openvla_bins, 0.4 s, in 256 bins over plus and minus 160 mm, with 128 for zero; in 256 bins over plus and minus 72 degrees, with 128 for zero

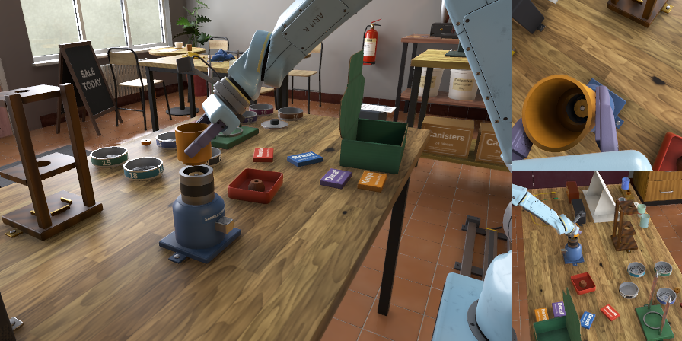R -116 -57 678, -72 69 9, -25 -37 89, 57. Camera 401, -1 -92 -39

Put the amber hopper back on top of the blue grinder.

130 134 128 128 128 128 176
